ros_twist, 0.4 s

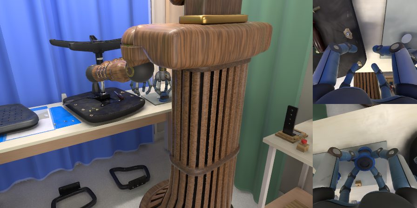R 575 -289 82, 0 0 -100, 90 43 0, 57, tips 0 -38 177, 38 0 177, 0 38 177, -39 0 177. L 636 -124 109, 0 0 -100, 56 -83 0, 71, tips 0 45 179, 45 0 179, 0 -45 179, -45 0 178. Base. Camera -733 774 648, 74 -56 -37, -61 -79 -2

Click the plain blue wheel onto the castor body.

right_twist: {linear: {x: 0.000, y: 0.001, z: -0.031}, angular: {x: 0.00, y: 0.00, z: 0.01}}
right_gripper: {position: 0.042}
right_thumb: {thumb_x: 0.000, thumb_y: 0.000, thumb_z: 0.000}
right_index: {index_x: 0.000, index_y: 0.000, index_z: 0.000}
right_middle: {middle_x: 0.000, middle_y: 0.000, middle_z: 0.000}
right_ring: {ring_x: 0.000, ring_y: 0.000, ring_z: 0.000}
left_twist: {linear: {x: 0.001, y: 0.000, z: -0.001}, angular: {x: 0.00, y: 0.00, z: 0.00}}
left_gripper: {position: 0.071}
left_thumb: {thumb_x: 0.000, thumb_y: 0.000, thumb_z: 0.000}
left_index: {index_x: 0.000, index_y: 0.000, index_z: 0.000}
left_middle: {middle_x: 0.000, middle_y: 0.000, middle_z: 0.000}
left_ring: {ring_x: 0.000, ring_y: 0.000, ring_z: 0.000}
cmd_vel: {linear: {x: 0.000, y: 0.000}, angular: {z: 0.000}}
